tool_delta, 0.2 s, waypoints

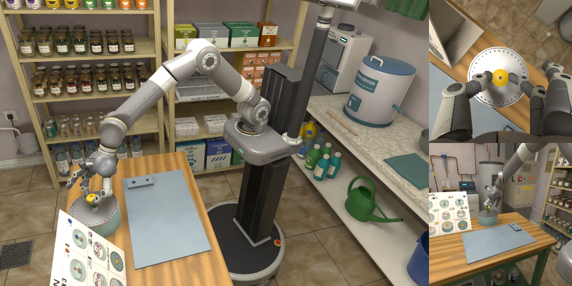R -391 839 775, -31 87 -37, -80 -3 60, 29, tips 0 -28 175, 30 95 176, 0 25 177, -30 95 176. Base. Camera 987, 4 59 81, 100 -7 0

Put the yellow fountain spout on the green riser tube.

R495500510500500500485t500526490i500500500m500460481r500500500 B500500500
